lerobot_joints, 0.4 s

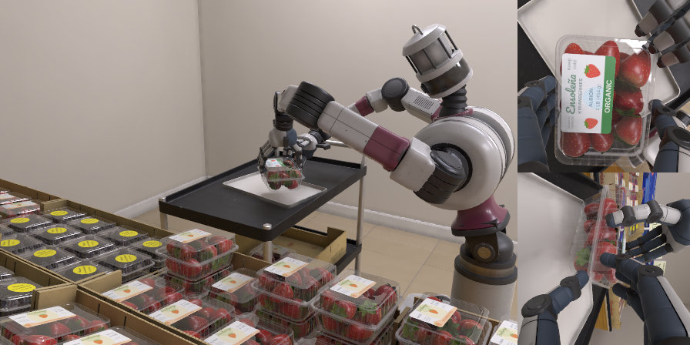R joints 132 27 32 70 -141 64 61, 712 -84 959, 2 96 -27, 1 27 96, 33, tips 0 -28 145, 23 5 146, 0 22 147, -23 17 146. L joints 139 15 63 78 -61 -62 98, 699 19 970, 21 -21 -95, -72 -69 -1, 114, tips 0 67 146, 23 -65 147, 0 -65 147, -23 -66 147. Torso joints 108. Camera -101 1340 1436, 53 -79 -30, -83 -56 -1
{"right_j1.pos": 131.5, "right_j2.pos": 26.9, "right_j3.pos": 32.1, "right_j4.pos": 69.7, "right_j5.pos": -141.2, "right_j6.pos": 63.8, "right_j7.pos": 60.7, "right_grip.pos": 26, "right_thumb_x.pos": 0.0, "right_thumb_y.pos": -28.0, "right_thumb_z.pos": 144.5, "right_index_x.pos": 23.0, "right_index_y.pos": 4.8, "right_index_z.pos": 145.8, "right_middle_x.pos": 0.0, "right_middle_y.pos": 22.3, "right_middle_z.pos": 146.7, "right_ring_x.pos": -23.0, "right_ring_y.pos": 17.4, "right_ring_z.pos": 146.0, "left_j1.pos": 138.7, "left_j2.pos": 15.1, "left_j3.pos": 63.1, "left_j4.pos": 78.1, "left_j5.pos": -61.3, "left_j6.pos": -62.2, "left_j7.pos": 98.1, "left_grip.pos": 91, "left_thumb_x.pos": 0.0, "left_thumb_y.pos": 66.8, "left_thumb_z.pos": 145.9, "left_index_x.pos": 23.0, "left_index_y.pos": -64.9, "left_index_z.pos": 146.8, "left_middle_x.pos": 0.0, "left_middle_y.pos": -65.1, "left_middle_z.pos": 146.5, "left_ring_x.pos": -23.0, "left_ring_y.pos": -65.7, "left_ring_z.pos": 146.6, "t1.pos": 107.5}

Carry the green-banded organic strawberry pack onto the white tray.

{"right_j1.pos": 126.0, "right_j2.pos": 26.2, "right_j3.pos": 29.9, "right_j4.pos": 60.3, "right_j5.pos": -141.7, "right_j6.pos": 71.6, "right_j7.pos": 60.0, "right_grip.pos": 14, "right_thumb_x.pos": 0.0, "right_thumb_y.pos": -24.1, "right_thumb_z.pos": 143.9, "right_index_x.pos": 23.0, "right_index_y.pos": 5.1, "right_index_z.pos": 145.8, "right_middle_x.pos": 0.0, "right_middle_y.pos": 19.2, "right_middle_z.pos": 146.4, "right_ring_x.pos": -23.0, "right_ring_y.pos": 15.7, "right_ring_z.pos": 145.3, "left_j1.pos": 135.3, "left_j2.pos": 9.6, "left_j3.pos": 61.8, "left_j4.pos": 74.0, "left_j5.pos": -61.8, "left_j6.pos": -58.6, "left_j7.pos": 100.2, "left_grip.pos": 79, "left_thumb_x.pos": 0.0, "left_thumb_y.pos": 41.8, "left_thumb_z.pos": 147.9, "left_index_x.pos": 23.0, "left_index_y.pos": -50.1, "left_index_z.pos": 149.5, "left_middle_x.pos": 0.0, "left_middle_y.pos": -48.5, "left_middle_z.pos": 149.1, "left_ring_x.pos": -23.0, "left_ring_y.pos": -52.4, "left_ring_z.pos": 148.8, "t1.pos": 108.2}
